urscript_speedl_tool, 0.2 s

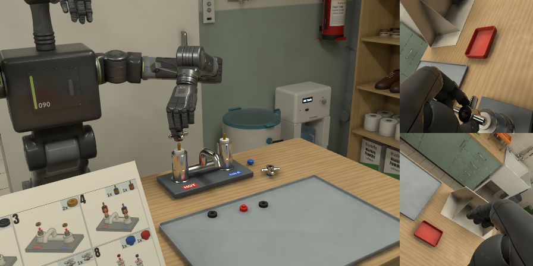R -282 62 1002, 0 100 0, 47 0 -88, 96, tips 15 -12 123, 21 106 124, 4 106 125, -13 107 122, -28 104 102. L -76 393 1075, -1 100 0, 25 0 97, 8, tips 15 -30 124, 16 -61 125, 7 -45 63, -10 -42 56, -22 -42 51. Camera 1402, -1 34 94, 100 4 0

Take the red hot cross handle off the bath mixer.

speedl(in_tool([0.000, 0.000, 0.000, 0.00, 0.00, 0.00]), a=5) # right
rq_move(0) # right
set_thumb([0.000, 0.000, 0.000]) # right
set_index([0.000, 0.000, 0.000]) # right
set_middle([0.000, 0.000, 0.000]) # right
set_ring([0.000, 0.000, 0.000]) # right
set_little([0.000, 0.000, 0.000]) # right
speedl(in_tool([0.036, -0.034, 0.005, 0.00, 0.01, -0.18]), a=5) # left
rq_move(255) # left
set_thumb([0.000, 0.000, 0.000]) # left
set_index([0.000, 0.000, 0.000]) # left
set_middle([0.000, 0.000, 0.000]) # left
set_ring([0.000, 0.000, 0.000]) # left
set_little([0.000, 0.000, 0.000]) # left
